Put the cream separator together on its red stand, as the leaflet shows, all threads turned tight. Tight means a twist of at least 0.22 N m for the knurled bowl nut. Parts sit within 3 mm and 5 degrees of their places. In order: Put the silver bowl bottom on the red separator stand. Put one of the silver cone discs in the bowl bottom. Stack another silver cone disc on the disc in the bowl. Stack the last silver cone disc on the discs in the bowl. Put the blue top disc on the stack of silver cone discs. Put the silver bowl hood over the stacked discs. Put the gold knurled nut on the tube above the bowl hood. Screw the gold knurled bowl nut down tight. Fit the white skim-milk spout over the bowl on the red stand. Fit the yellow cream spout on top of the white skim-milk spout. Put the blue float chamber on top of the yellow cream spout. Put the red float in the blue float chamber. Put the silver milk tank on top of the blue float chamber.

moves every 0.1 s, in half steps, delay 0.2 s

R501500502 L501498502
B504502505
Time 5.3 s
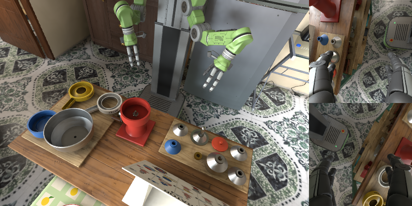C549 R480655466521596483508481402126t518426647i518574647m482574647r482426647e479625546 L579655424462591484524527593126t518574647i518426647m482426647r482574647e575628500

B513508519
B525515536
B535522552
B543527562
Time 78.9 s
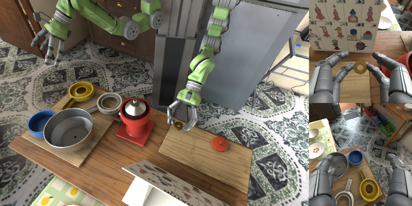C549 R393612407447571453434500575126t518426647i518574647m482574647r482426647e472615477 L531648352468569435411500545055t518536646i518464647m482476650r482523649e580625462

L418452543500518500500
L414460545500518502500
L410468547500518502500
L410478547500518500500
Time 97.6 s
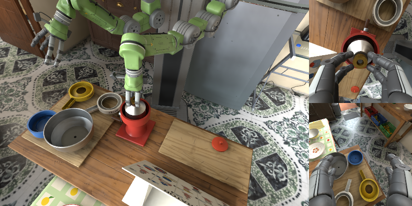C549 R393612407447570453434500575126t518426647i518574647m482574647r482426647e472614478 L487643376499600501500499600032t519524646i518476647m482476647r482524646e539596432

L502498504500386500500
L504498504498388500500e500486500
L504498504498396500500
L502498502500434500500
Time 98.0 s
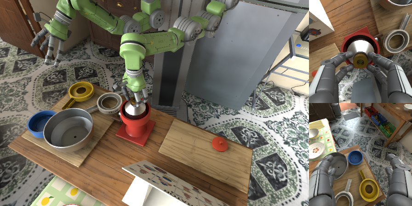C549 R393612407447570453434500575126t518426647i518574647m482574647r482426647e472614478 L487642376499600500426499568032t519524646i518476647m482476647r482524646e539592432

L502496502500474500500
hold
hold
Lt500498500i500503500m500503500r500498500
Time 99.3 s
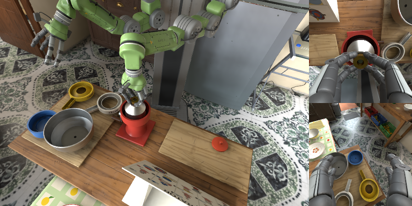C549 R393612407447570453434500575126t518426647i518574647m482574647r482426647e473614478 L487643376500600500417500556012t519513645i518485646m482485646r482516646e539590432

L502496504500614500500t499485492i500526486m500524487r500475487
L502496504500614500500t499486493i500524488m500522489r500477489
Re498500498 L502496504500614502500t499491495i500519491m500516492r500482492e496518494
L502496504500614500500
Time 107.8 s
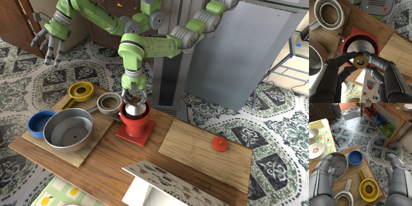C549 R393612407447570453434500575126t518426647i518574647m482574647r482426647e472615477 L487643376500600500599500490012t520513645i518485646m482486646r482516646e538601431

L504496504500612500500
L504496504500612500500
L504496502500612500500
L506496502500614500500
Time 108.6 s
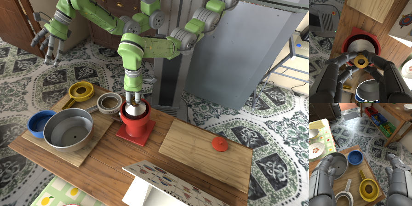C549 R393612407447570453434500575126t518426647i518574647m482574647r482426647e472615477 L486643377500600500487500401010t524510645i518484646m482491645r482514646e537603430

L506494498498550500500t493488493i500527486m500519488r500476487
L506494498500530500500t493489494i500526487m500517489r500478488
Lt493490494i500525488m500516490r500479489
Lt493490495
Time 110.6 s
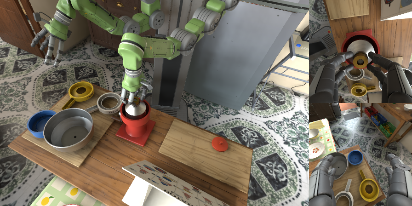C549 R393612407447570453434500575126t518426647i518574647m482574647r482426647e472615477 L487643376500600500445500417034t518525647i518474647m482475646r482525646e537603430

L530448486500436504500i500498500m500498500
L558464470502426508500
L586482457502418510500
L602496451502412512500
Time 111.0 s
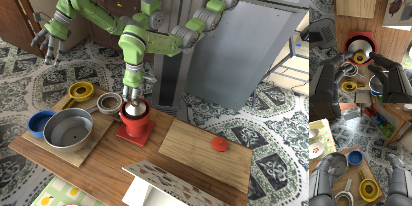C549 R393612407447570453434500575126t518426647i518574647m482574647r482426647e472615477 L489635375499600500470499405039t518528647i518473647m482472646r482528646e538600429

L608504451504412512500
L608508455504412512500
L608512459504412514500
L610514463502412514500
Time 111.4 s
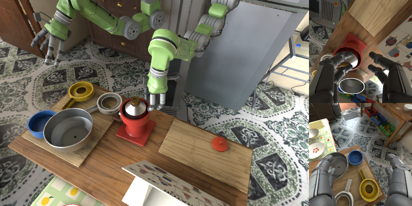C549 R393612407447570453434500575126t518426647i518574647m482574647r482426647e472615477 L508634364491600498532501405039t518528647i518472647m482472646r482528646e552603425

L610514467504412514500
L612516469504414514500
L612516471504414516500
L614518475502414516500
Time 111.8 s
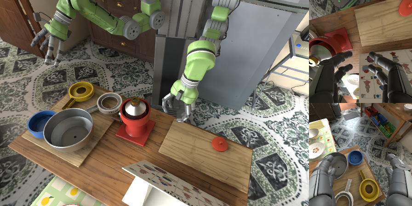C549 R393612407447570453434500575126t518426647i518574647m482574647r482426647e472615477 L531637355483598492582510444039t518528647i518472647m482472646r482528646e567609425

L614518481502414516500
L614520485502414518500
L612520487502414520500
L614520489502416520500
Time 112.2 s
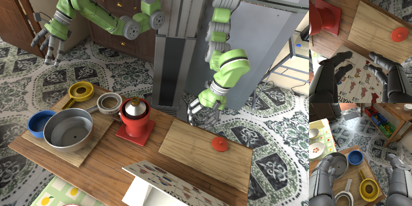C549 R393612407447570453434500575126t518426647i518574647m482574647r482426647e472615477 L554641349479596482598522504039t518528647i518472647m482472646r482528646e580615429

L614520493502416520500
L614520497500416520500
L612520501498416522500
L612520505496416524500
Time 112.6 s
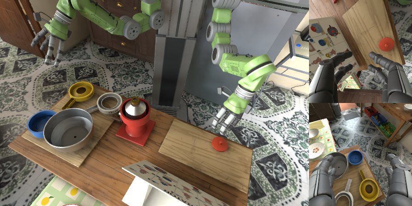C549 R393612407447570453434500575126t518426647i518574647m482574647r482426647e472615477 L578645346480593471572534560039t518528647i518472647m482472646r482528646e591620434

L612520509496416524500
L612520511494418524500
L612522515494418524500
L610522519492418526500
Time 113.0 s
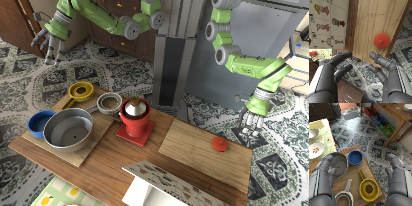C549 R393612407447570453434500575126t518426647i518574647m482574647r482426647e472615477 L602650346486590458517544588039t518528647i518472647m482472646r482528646e599625442

L608520523490420526500
L608518525488420526500
L608516527486420524500
L608518531484420524500
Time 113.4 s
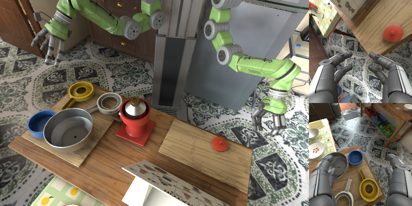C549 R393612407447570453434500575126t518426647i518574647m482574647r482426647e472615477 L626654349497586449456545578039t518528647i518472647m482472646r482528646e605629449

L606520535482420526500
L604518537480422526500
L604518541478422524500
L602518543476422524500
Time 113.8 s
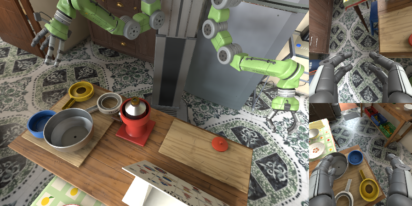C549 R393612407447570453434500575126t518426647i518574647m482574647r482426647e472615477 L650658355513581442413538533039t518528647i518472647m482472646r482528646e608633456

L600518545474424524500
L596518547474426522500
L582514543474432522500
L564510533474440520500
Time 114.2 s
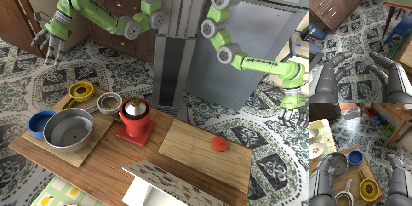C549 R393612407447570453434500575126t518426647i518574647m482574647r482426647e472615477 L673662364531575442405520475039t518528647i518472647m482472646r482528646e610635461

L534506520484464512500
L510502508494488504500
hold
hold
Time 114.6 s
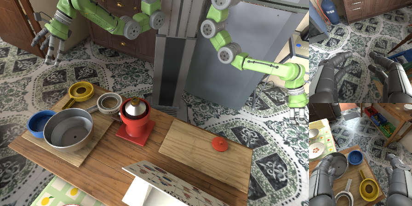C549 R393612407447570453434500575126t518426647i518574647m482574647r482426647e472615477 L687664371544571445422500437039t518528647i518472647m482472646r482528646e611636463

hold
hold
L496498500
hold
hold
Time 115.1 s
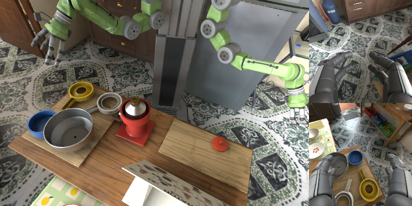C549 R393612407447570453434500575126t518426647i518574647m482574647r482426647e472615477 L687664371545571445423500437039t518528647i518472647m482472646r482528646e611637463

hold
B500499497
B501497488
B503493474
B504489459
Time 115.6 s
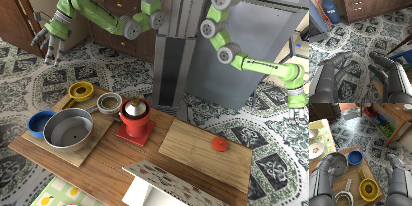C549 R393612408446570453434500575126t518426647i518574647m482574647r482426647e472615477 L686665370544571445422500437039t518528647i518472647m482472646r482528646e611637463

B505485446
B506482436
B507480429
B507479426
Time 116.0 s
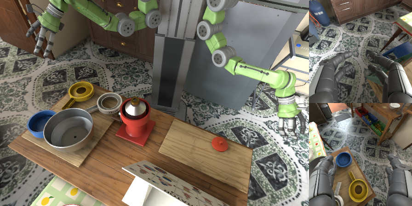C549 R375612427441570461444499583126t518426647i518574647m482574647r482426647e464615484 L661665351536571440415500448039t518528647i518472647m482472646r482528646e601637455

B506479426
B506480429
L501498504 B506482435
B505484444
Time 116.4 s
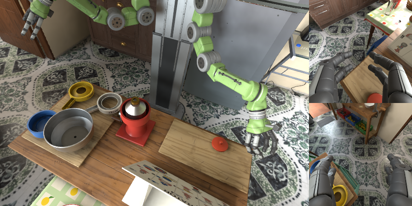C549 R351612463434570474464500593126t518426647i518574647m482574647r482426647e451615500 L614664328523571433405500468039t518528647i518472647m482472646r482528646e578637442

B504487455
B503491468
B502496484
hold
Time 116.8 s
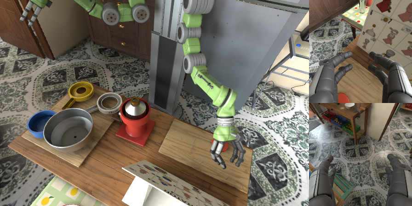C549 R339612493431571485478500598126t518426647i518574647m482574647r482426647e443615515 L578664318512571430402500483039t518528647i518472647m482472646r482528646e559637436

hold
B500500500
Rt500495497i500506497m500506497r500494497
Rt500485491i500516492m500515492r500484492
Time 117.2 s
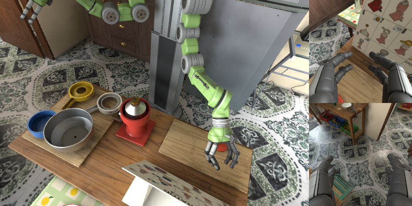C549 R339612496430570486480500598126t518426647i518574647m482574647r482426647e442615517 L575664317511571430401500484039t518528647i518472647m482472646r482528646e556637435

Rt500478485i500523486m500523486r500477486
Rt500479484i500522485m500522485r500478485
Rm500515489
hold
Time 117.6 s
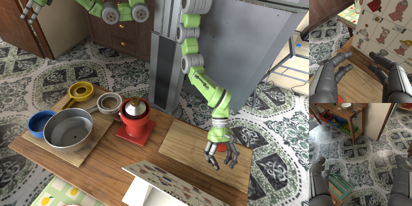C549 R339612496430570486480500598126t518407635i518592637m482592637r482408637e442615517 L574664317511571430401500484039t518528647i518472647m482472646r482528646e556637435

hold
hold
R510506473t500504502i500497502m500496502r500503502 Le498488501
R518512440t500509508i500490506m500490506r500510506
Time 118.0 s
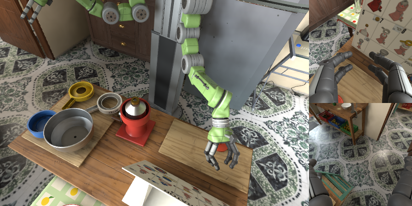C549 R339612496430570486480500598126t518399627i518602629m482602629r482398629e442615517 L574664317511571430401500484039t518528647i518472647m482472646r482528646e555637435

R529516415t500512510i500488508m500487508r500512508
R537520406t500505504i500500499m500499501r500500499
R542522403t500506503i500492504m500490505r500508504
R544526406t500502502i500500499m500497502r500500499
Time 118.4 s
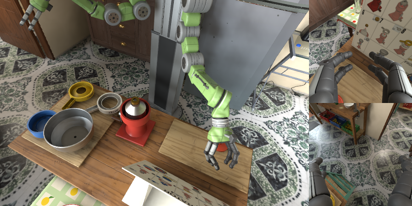C549 R343615482430570486480500598126t518409636i518592635m482592635r482408635e445615514 L574664317511571430401500484039t518528647i518472647m482472646r482528646e555635436

R548528409499494498500t500503503i500496503r500504503
R553530413499488498500t500502501i500493504m500494503r500507504
R556532418500484496500t500512505i500478510m500478509r500522510
R560534420500482496500t500501501i500499501m500499501r500501501
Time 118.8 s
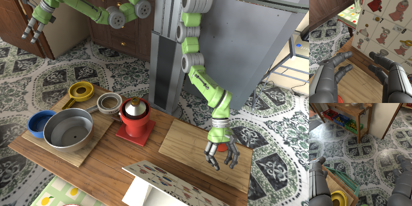C549 R353620462431571485478499598126t518412638i518590636m482588637r482410636e449617509 L574664317511571430401500484039t518528647i518472647m482472646r482528646e555635436

R564538424500482496500t500504502i500495502m500496502r500505502
R569540429500484496500t500494497i500509496m500510495r500491496
R571540435501484497500t500496498m500507497
R574542440501482497500
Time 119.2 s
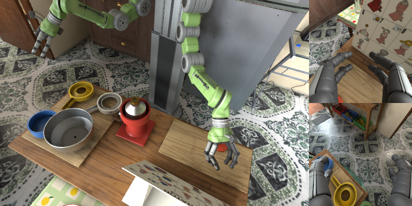C549 R366628444435572477467500594126t518418641i518580641m482580642r482420641e454619507 L574664317511571430401500484039t518528647i518472647m482472646r482528646e555635436

R578546447500482496500
R583548451500484496500
R584550457501484495500
R586550461502482496500
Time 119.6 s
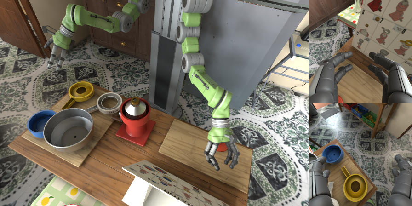C549 R383638431440574470456500590126t518413639i518587639m482587639r482413639e459622508 L574664317511571430401500484039t518528647i518472647m482472646r482528646e555635436

R586550468501482497500
R589552473500484496500
R589552477500484496500
R589554482502482496500
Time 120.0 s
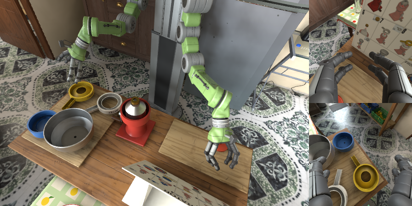C549 R401649423445576464445499584126t518413639i518587639m482587639r482413639e464626512 L574665317511571430401500484039t518528647i518472647m482472646r482528646e555635436

R590556486502482496500
R591554488502484496500
R591556492502484496500
R590556495501484495500
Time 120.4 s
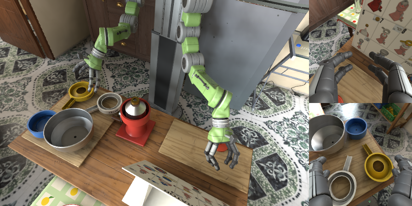C549 R421661418451577459435500576126t518413639i518587639m482587639r482413639e468628517 L574664317511571430401500484039t518528647i518472647m482472646r482528646e555635436

R591556500501482495500
R589554501501484497500
R576546503501486497500
R559536505501488497500
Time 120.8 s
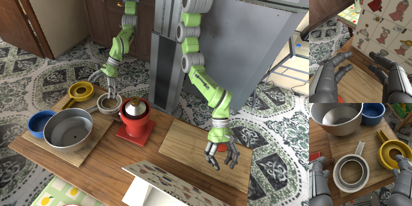C549 R441673417458579455427500568126t518413639i518587639m482587639r482413639e469631521 L574665317511571430401500484039t518528647i518472647m482472646r482528646e555635436

R533520504
hold
hold
hold
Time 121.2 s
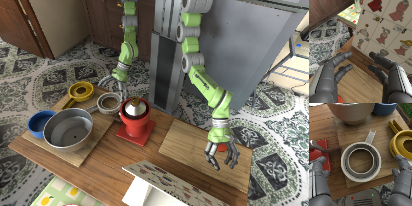C549 R451679417462580453423500564126t518413639i518587639m482587639r482413639e469633523 L574665317511571430401500484039t518528647i518472647m482472646r482528646e555635436

hold
hold
R496498505
hold
hold
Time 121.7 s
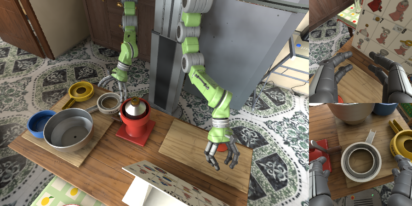C549 R451679417462580453423500563126t518413639i518587639m482587639r482413639e469632523 L574664317511571430401500484039t518528647i518472647m482472646r482528646e555635436

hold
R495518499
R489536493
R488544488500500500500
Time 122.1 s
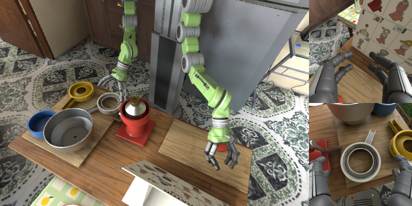C549 R451679417462580453423500563126t518413639i518587639m482587639r482413639e469632524 L574664317511571430401500484039t518528647i518472647m482472646r482528646e555635436

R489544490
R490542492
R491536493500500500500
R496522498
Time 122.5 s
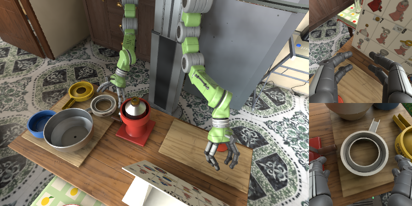C549 R449688415462580454423500564126t518413639i518587639m482587639r482413639e469635521 L574665317511571430401500484039t518528647i518472647m482472646r482528646e555635435

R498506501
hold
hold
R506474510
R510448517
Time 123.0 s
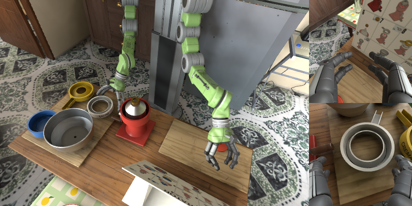C549 R448693414462580454423500564126t518413639i518587639m482587639r482413639e469636520 L574664317511571430401500484039t518528647i518472647m482472646r482528646e555635436

R495428508
R472422491
R454454478
R449494472
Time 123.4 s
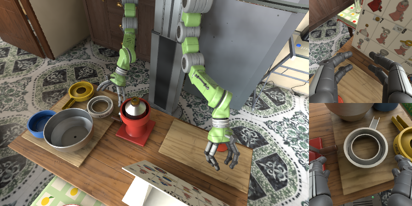C549 R448684415462580453423500563126t518413639i518587639m482587639r482413639e469634522 L574664317511571430401500484039t518528647i518472647m482472646r482528646e555635436

R465508481
hold
hold
R500498504
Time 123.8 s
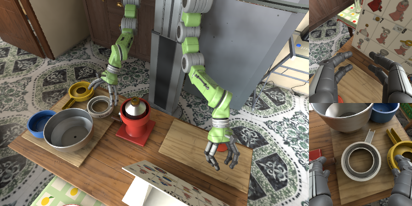C549 R439679410462580454423500564126t518413639i518587639m482587639r482413639e469633516 L574665317511571430401500484039t518528647i518472647m482472646r482528646e555635435

R499502503
R495518499
R491534493498498501500
R489544490
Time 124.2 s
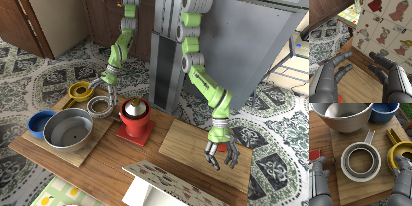C549 R439679410462580454423500564126t518413639i518587639m482587639r482413639e469633516 L574664317511571430401500484039t518528647i518472647m482472646r482528646e555635436

R489546493
R489542493
R491534493
R495520496
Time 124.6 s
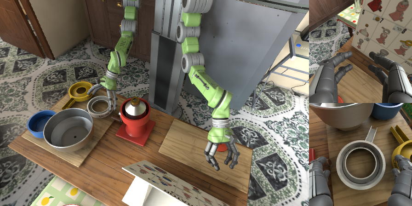C549 R437688408462580453422500563126t518413639i518587639m482587639r482413639e468635514 L574665317511571430401500484039t518528647i518472647m482472646r482528646e555635436

hold
hold
hold
Rt500506504i500495503m500493504r500505503
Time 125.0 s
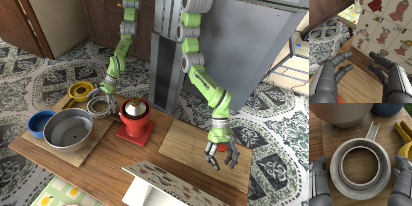C549 R436693407462580453422500563126t518413639i518587639m482587639r482413639e468637513 L574665317511571430401500484039t518528647i518472647m482472646r482528646e555635436

Rt500512508i500489507m500487508r500511507
Rt500512507i500489507m500487507r500511507
Rt500510504i500489505m500488504r500511505
Rt500508501i500490502m500495501r500510502
Rt500497498i500497501m500499501r500499500
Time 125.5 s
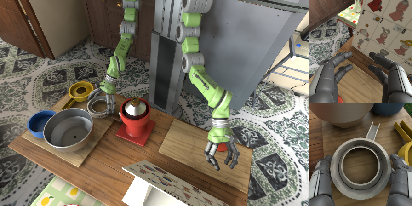C549 R436693407462580453422500563126t518425646i518577645m482575646r482423645e468637513 L574665317511571430401500484039t518528647i518472647m482472646r482528646e555635436

Rt500497499i500493503m500491503r500506503
Rt500505502i500481506m500479506r500518506
Rt500514504i500470506m500470505r500532506
Rt500515504i500470505m500469504r500534506
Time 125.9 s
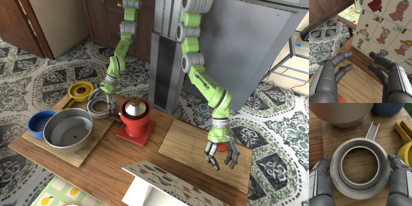C549 R436693407462580453422500563126t518424645i518572647m482571647r482425646e468637513 L574664317511571430401500484039t518528647i518472647m482472646r482528646e555635436

Rm500470504
R499500503
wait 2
R500492504
R501476506
R509462515
R523458531
